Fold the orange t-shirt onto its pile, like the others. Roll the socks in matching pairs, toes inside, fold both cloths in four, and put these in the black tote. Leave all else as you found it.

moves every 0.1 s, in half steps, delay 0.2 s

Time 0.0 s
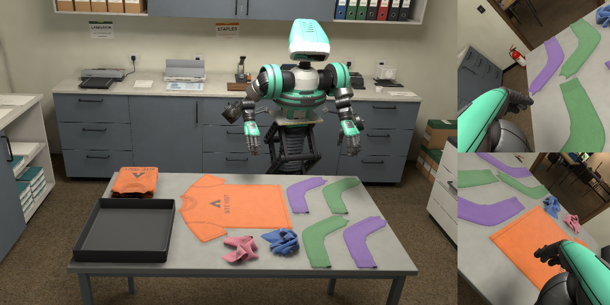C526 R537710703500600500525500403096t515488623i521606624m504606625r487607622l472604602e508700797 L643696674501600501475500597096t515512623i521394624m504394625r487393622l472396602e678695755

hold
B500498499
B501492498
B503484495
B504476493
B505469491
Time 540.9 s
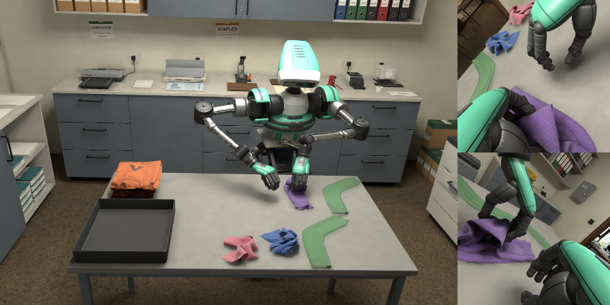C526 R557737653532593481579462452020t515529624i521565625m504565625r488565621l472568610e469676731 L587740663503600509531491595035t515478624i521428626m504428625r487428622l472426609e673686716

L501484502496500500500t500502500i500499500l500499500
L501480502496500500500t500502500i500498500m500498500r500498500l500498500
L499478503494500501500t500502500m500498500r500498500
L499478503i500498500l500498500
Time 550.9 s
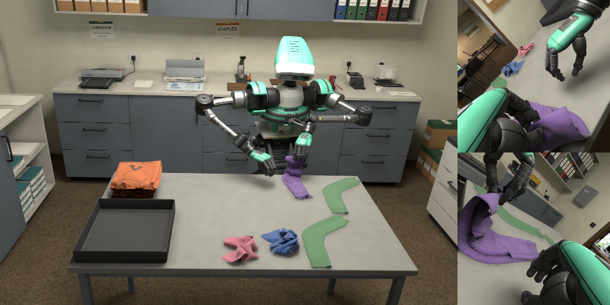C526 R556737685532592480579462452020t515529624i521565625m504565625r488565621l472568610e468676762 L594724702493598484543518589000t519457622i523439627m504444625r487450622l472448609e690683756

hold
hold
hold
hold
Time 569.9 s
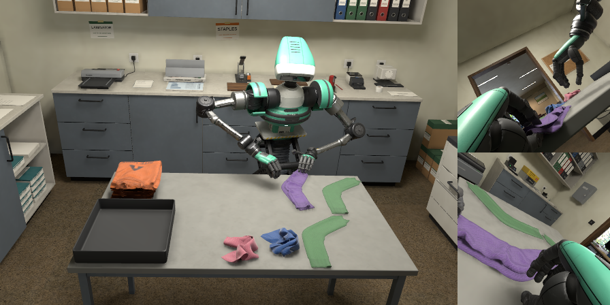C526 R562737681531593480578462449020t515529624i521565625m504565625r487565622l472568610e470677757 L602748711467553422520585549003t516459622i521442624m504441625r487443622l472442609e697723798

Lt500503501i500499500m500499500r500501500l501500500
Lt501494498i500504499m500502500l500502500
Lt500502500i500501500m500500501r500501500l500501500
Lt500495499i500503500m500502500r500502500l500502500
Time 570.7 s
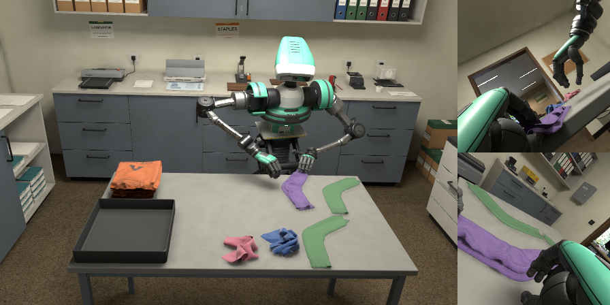C526 R562737681531593480578462449020t515529624i521565625m504565625r487565622l472568610e470677757 L602748711467553422520585549000t516458623i521443625m504443625r487446622l473444609e697723798

Lm500504500r500506500
Lt500502501m500505500r500506499l500506500
Li500499500m500505500
Lt500501500m500505500
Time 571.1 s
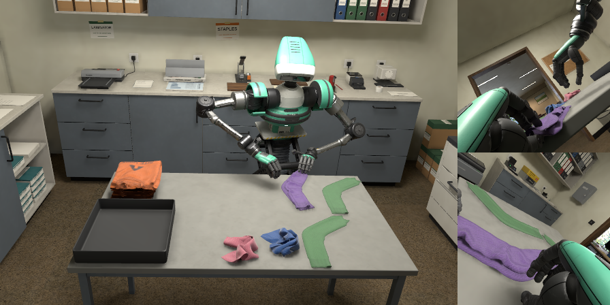C526 R562737681531593480578462449020t515529624i521565625m504565625r487565622l472568610e470677757 L602748711467553422520585549003t515462624i521442625m504447625r487450622l472448610e697723798

Lt500494498i500502499m500501499r500498500l500498500
Lt502481493i500509497m501504497l500498500
Lt500495500i500503500m500503499r500501500l500501500
Lt499503501i500501501m500501500
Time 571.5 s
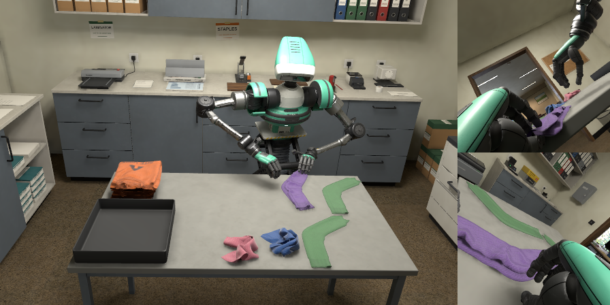C526 R562737681531593480578462449020t515529624i521565625m504565625r487565622l472568610e470677757 L602748711467553422520585549003t515464624i521442625m504450626r487452621l472451610e697723798

Lt500493497i499502499m500504498r501500500l500499500
Lt502479491i499510496m501508496r501500500l500500499
Lt503469486i499514494m501511495
hold
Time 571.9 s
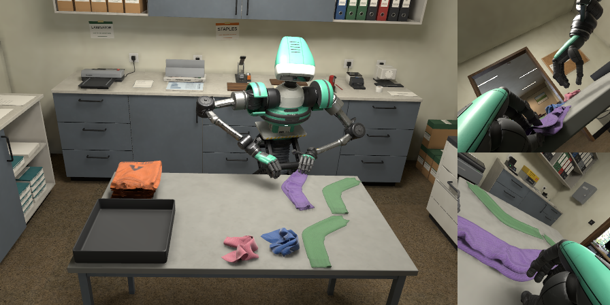C526 R562737681531593480578462449020t515529624i521565625m504565625r487565622l472568610e470677757 L602748711467553422520585549000t516461624i521444625m503449626r488452621l472450609e697723798

Lm502510495r499500500
Lt503472486i499516494
hold
L500500500502500499500m503510495
L501494497507500496500t503471486i499516493r500501500
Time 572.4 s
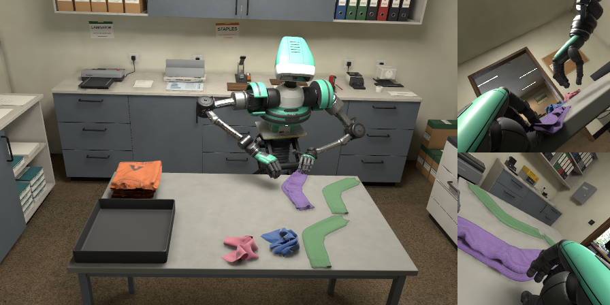C526 R562737681531593480578462449020t515529624i521565625m504565625r487565622l472568610e470677757 L602748711467553422520585549000t515458624i521443625m502451626r487453621l472451609e697723798

L500488496515500493500
L497482495523500491500
L497478495527500490500t504471485i499517493
L497478495530502488500t504470485m503511494
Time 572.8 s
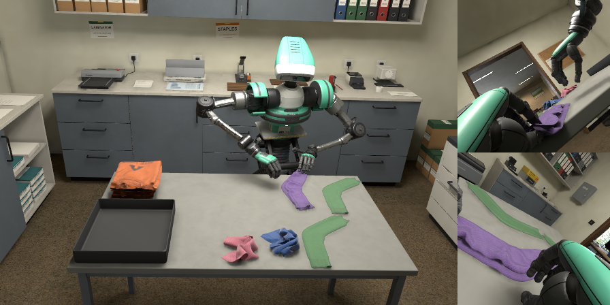C526 R562737681531593480578462449020t515529624i521565625m504565625r487565622l472568610e470677757 L602747710469560426523580555000t515458624i520443625m502451626r487453621l472451609e697722797

L496482493530502488500
L495486491529500487500
L493488493531500486500i501518493
L495488491532500487500
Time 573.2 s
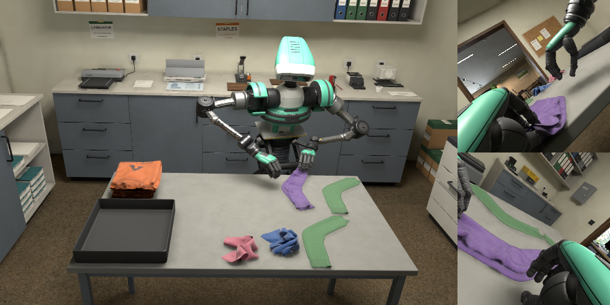C526 R562737681531593480578462449020t515529624i521565625m504565625r487565622l472568610e470677757 L602744709475576441530564570000t515458624i519443625m502451626r487453621l472451609e699717791

L495488491530500488500
L496490490530500488500
L495492489532500487500
L493492488532500487500e483464445
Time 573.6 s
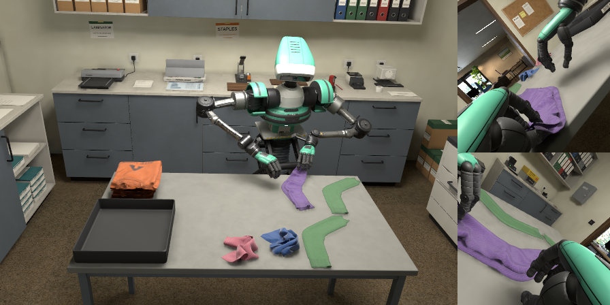C526 R562737681531593480578462449020t515529624i521565625m504565625r487565622l472568610e470677757 L601742708484591462535541584000t517457624i523443626m502452626r487453621l472451609e698709777

L493492488530502488500
L495494489529500487500
L495496489529500487500
L494496487530500488500
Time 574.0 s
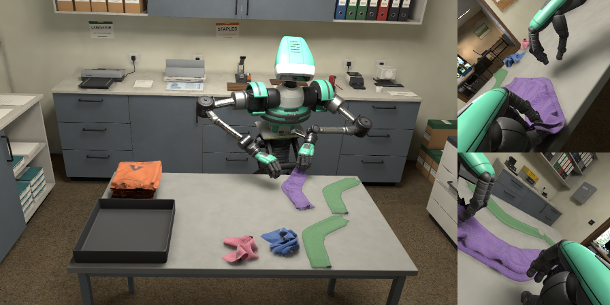C526 R562737681531593480578463449020t515529624i521565625m504565625r487565622l472568610e470676757 L600741706493598483538518591000t517457624i523443626m502452626r487453621l472451609e693703766

L494496487530500488500
L494498487529500487500
L494500487529500487500
L494502487530500488500
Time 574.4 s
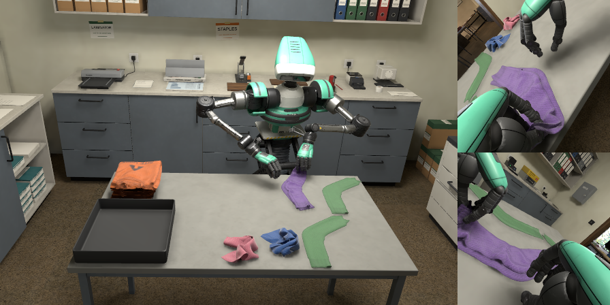C526 R562737681531593480578463449020t515529624i521565625m504565625r487565622l472568610e470676757 L599740704503600506539494592000t517457624i523443626m502452625r487453621l472451609e686698758

L494504487530500488500
L494506487529500487500
L493506485529500487500
L494506487529500487500
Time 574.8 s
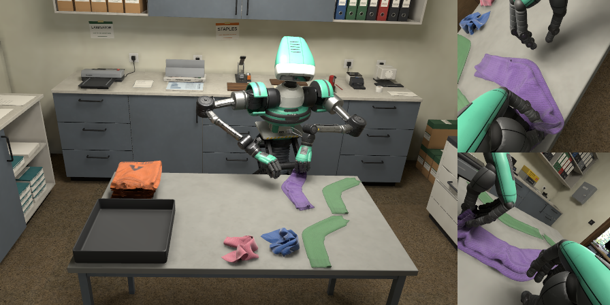C526 R562737681531593480578463449020t515529624i521565625m504565625r487565622l472568610e470676757 L598741702512595528537470588000t517457624i523443626m502452625r487453621l472451609e677695751

L494508487528500488500
L495512489528500488500
L496516490528500488500
L496514493523500491500
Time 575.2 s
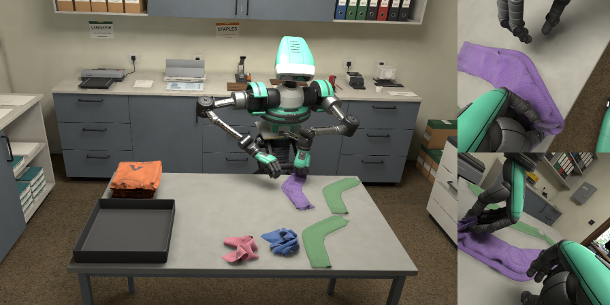C526 R562737681531593480578463449020t515529624i521565625m504565625r487565622l472568610e470676757 L598743700520585548533448579000t517457624i523443626m502453625r487453621l472451609e665693745

L497510495515500493500
hold
hold
L500500500498500501500
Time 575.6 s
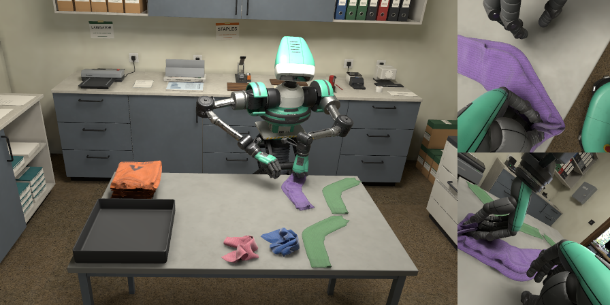C526 R562737681531593480578462449020t515529624i521565625m504565625r487565622l472568610e470676757 L597745699524578558530437572000t517457624i523443626m502453625r487453621l472451609e658693744

L500500500487500506500t501474488i497516494m503507496r500498500l500499501e524498504
L500498500477500509500t500486494i497510496m502502497r500496500l500497501
L501496502474500511500t498503499i498500499m501491500r500494499l502493500
L501496502476500510500t497503500i498503499m500495499r500494500l500495500
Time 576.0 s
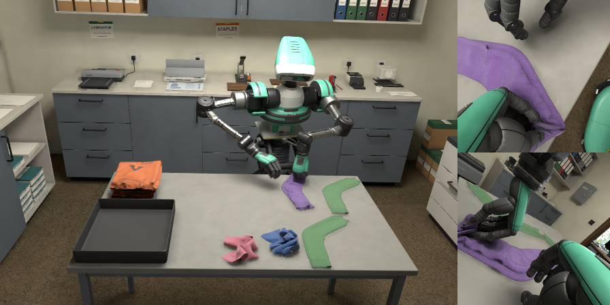C526 R562737681532593480578462449020t515529624i521565625m504565625r487565622l472568610e470676757 L597745699523582553532442575000t518457624i523443626m504452626r487453621l472450609e659693744

L500496500477500509500t497510501i498498500m500489500r500490501l500490500
L499498498482500509500i499499500m500493500r500494501l499494500
L499500498484500508500t499510500i499495500m500492500r500492500l500494500
L499500498484500508500t500502500i500498500m500499500r500497500
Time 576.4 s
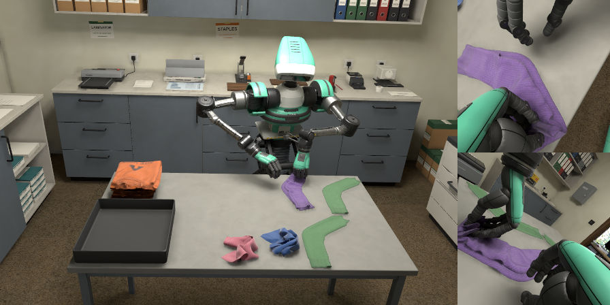C526 R562737681532593480578462449020t515529624i521565625m504565625r487565622l472568610e470676757 L597745698516592536536460585009t515465625i521442626m504441625r487442622l472440609e670695747

L499498498484500508500t500504500i500494500m500496500r500494500l500494500
L499498498481500507500t501501500i501497500m500498500r500497500l500496500
L498500497481500507500t500505500i501494500m500494500r500494500l500494500
L498502497484500508500t500502500i500498500m500498500r500498500l500498500
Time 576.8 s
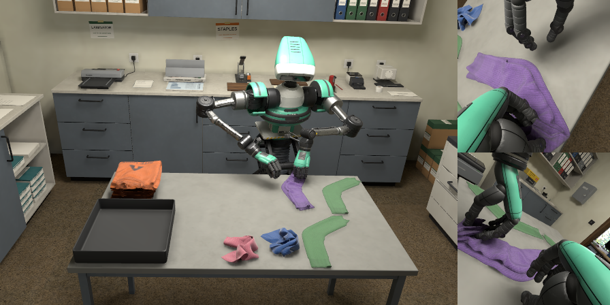C526 R562737681532593480578462449020t515529624i521565625m504565625r487565622l472568610e470676757 L596745697510597524538474589018t515470625i521437625m504436625r487436622l472434609e674696750

L500500496485500507500t500506500i500494500m500494500r500494500l500494500
L498500497487500506500t500502500i500498500m500498500r500498500l500498500
L498500497489500505500t500507500i500493500m500494500r500493500l500493500
L498500497489500505500
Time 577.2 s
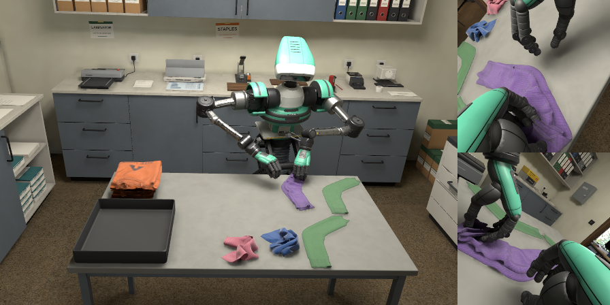C526 R562737681532593480578462449020t515529624i521565625m504565625r487565622l472568610e470676757 L596745696506599514539485591027t515474625i521432625m504432625r487431622l472430609e677698752

L501498497484500508500
L501494502476500510500i500499500r500499500l500499500e530508522
L503492505472500512500m500499500
L504494507471500513500t500501500i500499500m500499500r500499500l500499500
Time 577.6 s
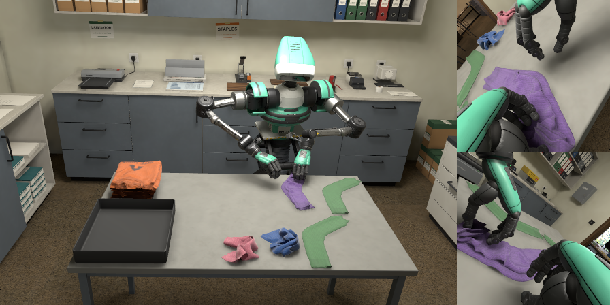C526 R562737681532593480578462449020t515529624i521565625m504565625r487565622l472568610e470676757 L595745695501600503539497592037t515479624i521427625m504427625r487426622l472424609e680699754

L503494505471500513500m500499500
L500494504472500512500t500502500i500498500m500498500r500498500l500498500
L500494504474498511500
L501494506473498510500t501502500i500498500m500498500r500498500l500498500
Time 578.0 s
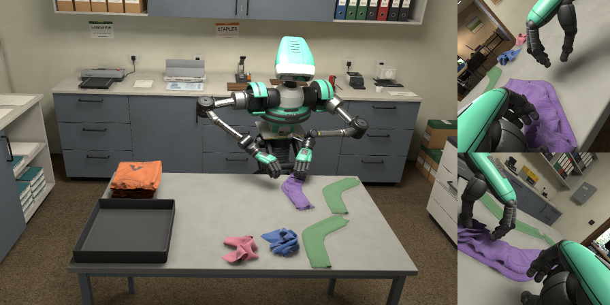C526 R562737681532593480578462449020t515529624i521565625m504565625r487565622l472568610e470676757 L596743695492598481538521590039t514480624i521426625m504426625r487425622l472423609e687703761

L503494505473500510500m500498500
L502496503476500510500t500499500i500501500m501500500r500502500l500502500e515518528
L503498505484500508500t500494499i500503500m500502500r500507500l500506500
L504500507490500504500t500497500i500502500m500502500r500502500l500501500
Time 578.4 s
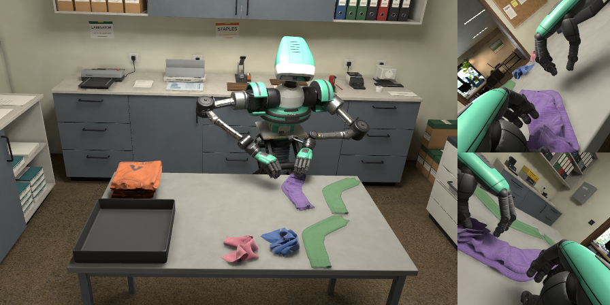C526 R562737681532593480578462449020t515529624i521565625m504565625r487565622l472568610e470676757 L596742695484591462536541584043t515482624i521424625m504424625r487423622l472422609e690708767

L501500506493500504500i500501500m499500500r500504500l500504500
L501502506493500504500t501492499i500505499m500502500r500503500l500503500
L504502507490500504500t500499500i500502500r500502500l500501500
L505500509490500504500t500496500i500504500m500505500r500504500l500504500
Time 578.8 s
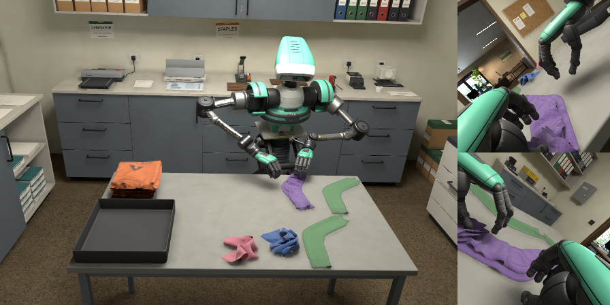C526 R562737681532593480578462449020t515529624i521565625m504565625r487565622l472568610e470676757 L596742696481587455534549581038t515479624i521426625m504425625r487428622l472426609e692710771

L504502510489500505500t499498500i500503500m500505500
L502502508487500506500i500505500m500505500r500505500l500505500
L504502507485500507500t500497500i500504500m500505500r500504500l501504500
L504502507487500506500t500497500i500504500m500505500r500504500l501504500
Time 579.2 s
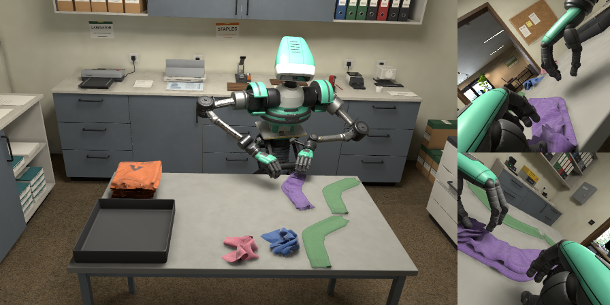C526 R562737681532593480578462449020t515529624i521565625m504565625r487565622l472568610e470676757 L596742698478583449533556576028t515474624i521432625m504431625r487433622l472431610e693713775

L500502504498500501500i500504500m500505500
L498500501510500496500t500497500i500504500m500504500l500502500
L499498498515500493500t500499500i500501500m501500500r500503500l500504500
L499498498516500492500t501491498i500504499m500502499r500504500l500505500
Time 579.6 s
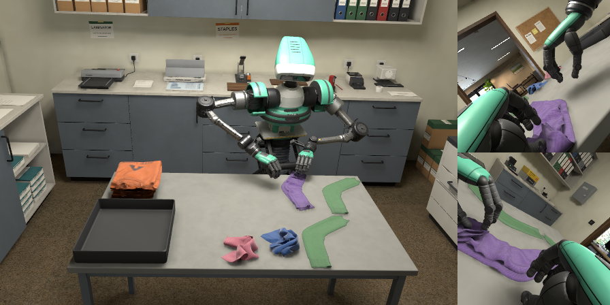C526 R562737681531593480578462449020t515529624i521565625m504565625r487565622l472568610e470676757 L597742699477581446531559574018t515470624i521437625m504437625r487437622l473435610e694715778

L500498500518500491500t500497500i500501500m500502500r500501500l500501500
L500500500518500491500t500494498i500504499r500503500l500502500
L499500498521500492500t499503502i500500501r500499500l500499500
L499498498521500492500t500499500i500501500r500503500l500502500
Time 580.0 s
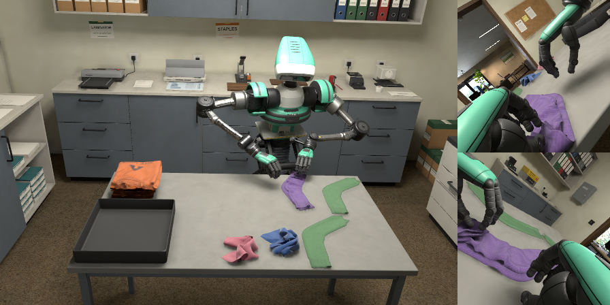C526 R562737681531593480578462449020t515529624i521565625m504565625r487565622l472568610e470676757 L597742699481587455534549580011t516465623i521440625m504439625r487440622l473438610e694712774

L498498497523500491500t501493498i500504499m500502499r500503500l500503500
L498498497524500490500t500499500i500501500m501500500r500501500l500501500e490468464
L498498497524500490500t500497500i500502500m500501500r500502500l500503500
L498500497524500490500t499504502i500499501r500498500l500498500
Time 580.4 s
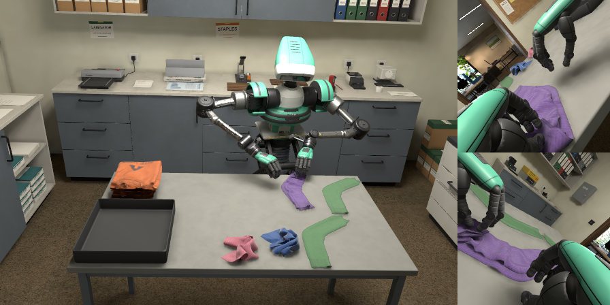C526 R562737681531593480578462449020t515529624i521565625m504565625r487565622l472568610e470676757 L597743699487595470537533587005t516462623i521443624m504440625r487443622l473441610e692708769

L498500497526500489500t499500500r500503500l500502500
L500498496528500488500t500502500m500501500r500498500l500497500
L498498497528500488500t500501500
L498500497528500488500
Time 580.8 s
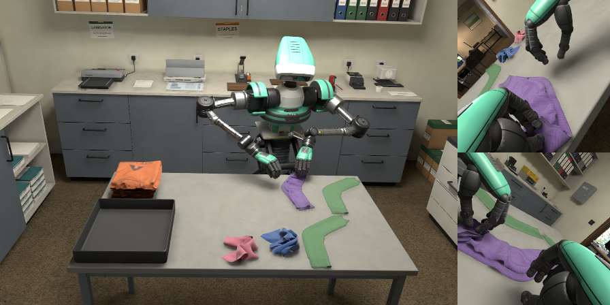C526 R562737681531593480578463449020t515529624i521565625m504565625r487565622l472568610e470676757 L597743699495599488538513591007t515463624i521442625m504441625r487444622l472441610e688702761

L498500497530500488500
L497500495530500488500
L497502495528500488500
L500502496528500488500
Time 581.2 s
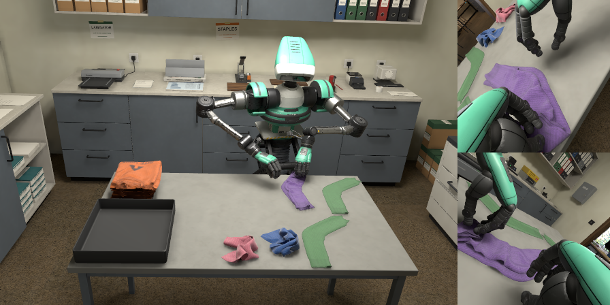C526 R562737681531593480578463449020t515529624i521565625m504565625r487565622l472568610e470676757 L597743699504599510538489592008t515464624i521442625m504441625r487441622l472439610e682698755

L500502496528500488500
L498502497528500488500t500501500i500499500m500499500r500499500
L498502497526500489500
L498502497524500490500
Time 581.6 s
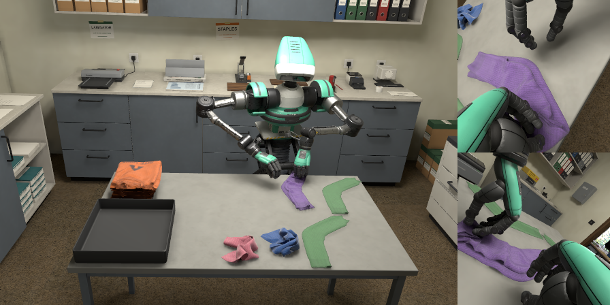C526 R562737681531593480578463449020t515529624i521565625m504565625r487565622l472568610e470676757 L597744699513594531536466587008t515465624i521442625m504441625r487441622l472439610e674695749

L499502498516500495500
Le492490495
hold
hold
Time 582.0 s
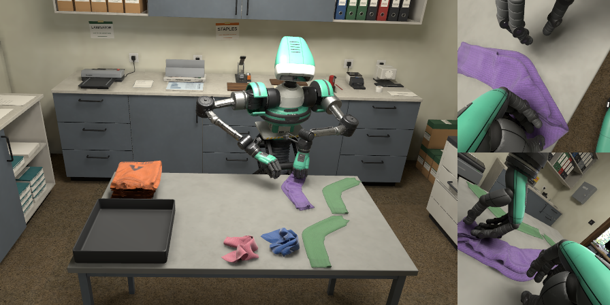C526 R562737681531593480578462449020t515529624i521565625m504565625r487565622l472568610e470676757 L597744699518588544534452581010t515465624i521441625m504441625r487440622l472439610e666693746

hold
hold
L501500502503500498500t500502500i500498500m500499500r500498500l500498500
L501500502507500496500t500503500i500497500m500497500r500497500l500496500
L499498503507502496500i500497500
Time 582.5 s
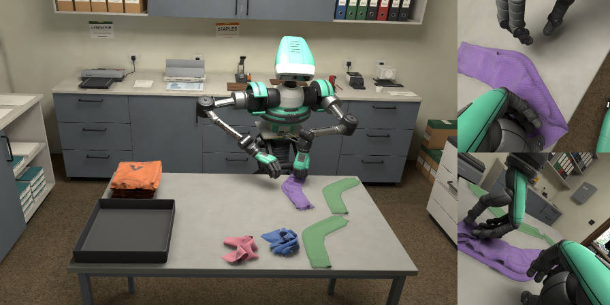C526 R562737681531593480578463449020t515529624i521565625m504565625r487565622l472568610e470676757 L597744698518588544534452581010t515465624i521441625m504441625r487440622l472439610e666692746

L500498504505502497500t500502500r500498500
L505500511500500500500
L509500518495500503500t500502500i500499500m500499500r501499500l500499500
L511500522493500504500i500499500
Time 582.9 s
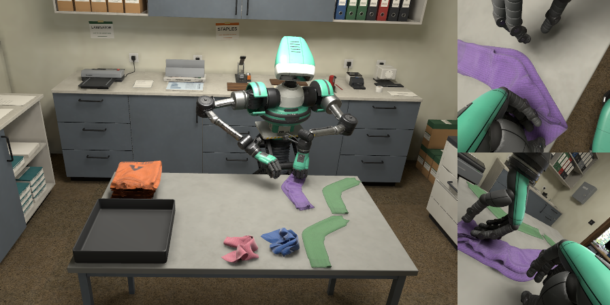C526 R562737681532593480578462449020t515529624i521565625m504565625r487565622l472568610e470676757 L597743699521585548533448578015t515468624i521438625m504438625r487437622l472435610e664692745

L508500521492500502500i500498500m500499500r500499500
L508500521492500502500
L508500521493500504500i500498500m500499500r500499500l500499500
L510500520493500504500r500499500
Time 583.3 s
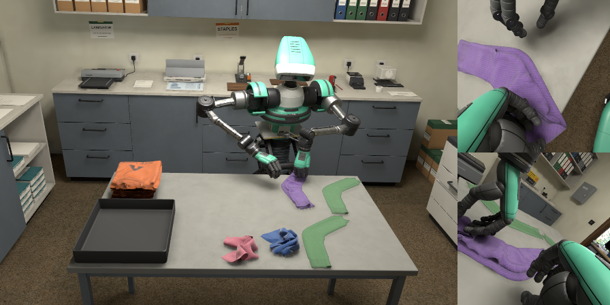C526 R562737681532593480578462449020t515529624i521565625m504565625r487565622l472568610e470676757 L599744703519588543535453581018t515470624i521436625m504437625r488436622l472434610e672693748

L508500521492500502500t500501500m500499500r500499500
L508500521492500502500i500499500
L508500521493500504500t500502500i500498500m500498500r500498500l500498500
L508500516485500507500i500498500
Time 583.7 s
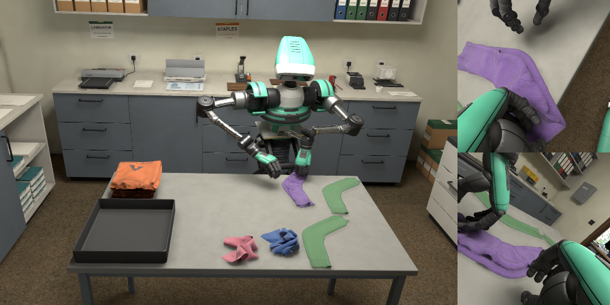C526 R562737681532593480578462449020t515529624i521565625m504565625r487565622l472568610e470676757 L601744708516591538536459584020t514470624i521435625m504436625r487435622l472433610e677695751

L506500510477498509500t501503500i500498500m500497500r500497500l500497500
L504502510474500511500
L504502510476500510500t500503500i500498500m500497500r500497500l500497500
L504502510477500509500i500498500
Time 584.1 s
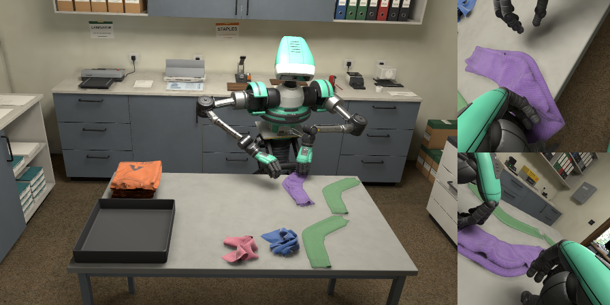C526 R562737681532593480578462449020t515529624i521565625m504565625r487565622l472568610e470676757 L602744710512595528537470588024t515472624i521433625m504434625r487433622l472431610e682696754

L504504510477500509500t500503500i500497500m500497500r500497500l500497500
L502504508480500510500
L502504508482500509500t500503500i500497500m500497500r500497500l500497500
L504504507483500506500t500503500i500497500
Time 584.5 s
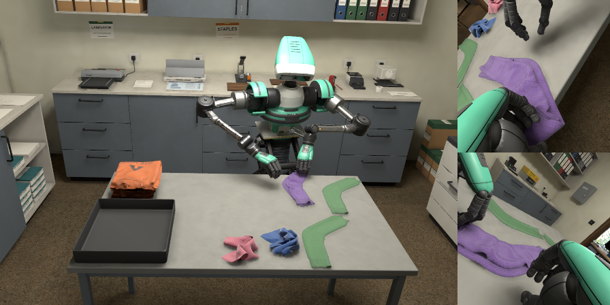C526 R562737681532593480578462449020t515529624i521565625m504565625r487565622l472568610e470676757 L602745711505599510539489591030t515475624i521431625m504431625r487430622l472428610e689698760

L504504507483500506500t500503500i500497500m500497500r500497500l500497500e520504521
L504504507485500507500t500503500i500497500m500497500l500497500
L501504506485500507500r500498500
L501504506482500509500
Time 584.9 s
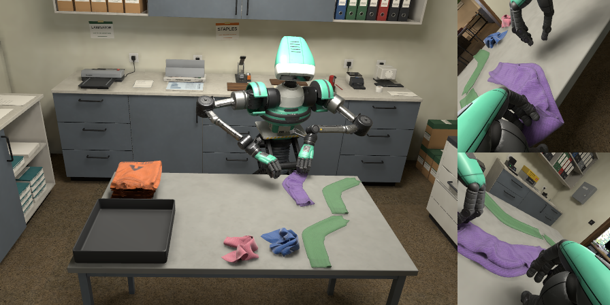C526 R562737681532593480578462449020t515529624i521565625m504565625r487565622l472568610e470676757 L603746712499600497539503592036t515479624i521428625m504428625r487427622l472425610e694700766

L502506503477500509500
L502506503476500510500
L502508503476500510500
L502508503476500510500
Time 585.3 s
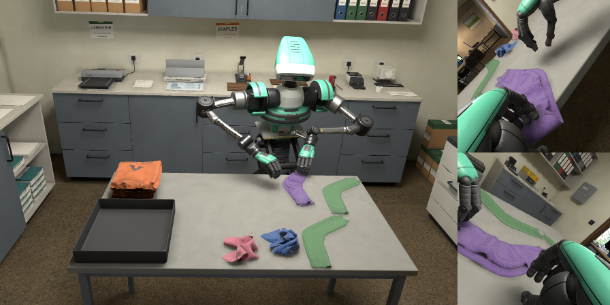C526 R562737681532593480578462449020t515529624i521565625m504565625r487565622l472568610e470676757 L603747713493598483539518590040t515481624i521426625m504426625r487425622l472423610e697703771

L502508503476500510500t500501500i500499500m500499500r500499500l500499500
L502508503476500510500
L501508502478498511500t500502500i500498500m500498500r500499500l500499499
L501508502478498511500
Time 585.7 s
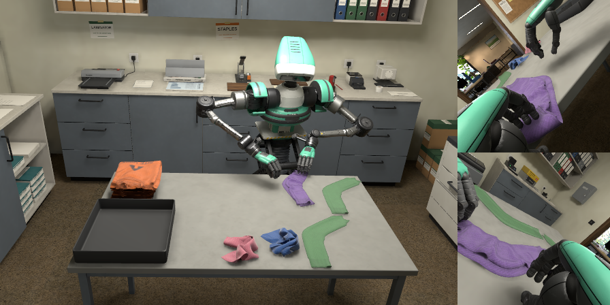C526 R562737681532593480578462449020t515529624i521565625m504565625r487565622l472568610e470676757 L603748713486593466537537585040t515481624i521425625m504425625r487424622l472423610e700708779

L501508502477500509500t500499500i500501500m500501500r500502500l500501500e502518529
L500506500479500508500t501495500i500503500m500501500r500506500l500505500
L498504497481500507500t500498500i500502500r500503500l500503500
L498504497483500506500t500497500i500501500r500504500l500504500
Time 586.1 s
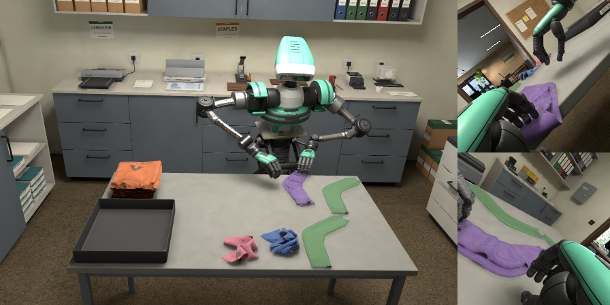C526 R562737681532593480578462449020t515529624i521565625m504565625r487565622l472568610e470676757 L603750713479585451533553578043t515482624i521424625m504424625r487424622l472422609e701713787

L500502496482500509500t501490498i500506499m500503500r500503500l500503500
L500502496480500510500t500497500i500504500m500504500r500502500l500502500
L500504496477500509500t500498501i500504501m500504501r500502500l500502500
L498504497474498511500i500502501m500504501
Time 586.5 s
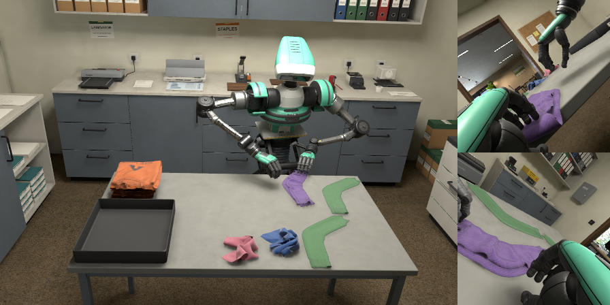C526 R562737681532593480578462449020t515529624i521565625m504565625r487565622l472568610e470676757 L603750712475576440530565570035t515477624i521428625m504425625r487429622l472427609e700717791

L499504498474500511500t500499500i500501500m500501500r500504500l500504500
L500504500484500505500t501490498i500506499m500503499r500505500l500506500
L499500498494500501500t499500500i500501500m500502500r500499500l501500500
Lt500502501i500499500
